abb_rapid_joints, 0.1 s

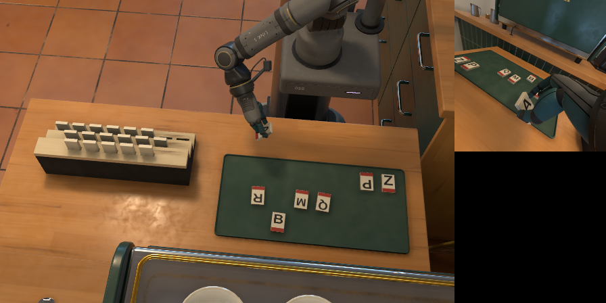R joints -13 31 -69 128 -97 -78 79, 370 -136 111, 2 44 -90, 99 9 6, 18, tips 13 19 104, 13 60 105, 6 38 52. Torso joints 520. Base. Camera 1170 -150 1334, -51 -6 -86, -10 100 -1
MoveAbsJ [-13.1,31.4,-68.6,127.8,-96.6,-77.6,79.4], vmax, fine, tool0;
g_MoveTo 17.9;
Set_thumb [12.5,18.7,104.3];
Set_index [12.9,60.2,105.0];
Set_middle [5.7,38.2,52.2];
Set_torso [519.9];
Set_base [0.0,0.0,0.0];

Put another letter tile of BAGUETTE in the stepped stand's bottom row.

MoveAbsJ [0.9,36.0,-65.2,125.7,-88.4,-82.6,87.6], vmax, fine, tool0;
g_MoveTo 2.4;
Set_thumb [13.5,31.2,101.3];
Set_index [13.9,47.7,102.0];
Set_middle [5.7,37.4,52.9];
Set_base [-0.1,-0.1,0.0];
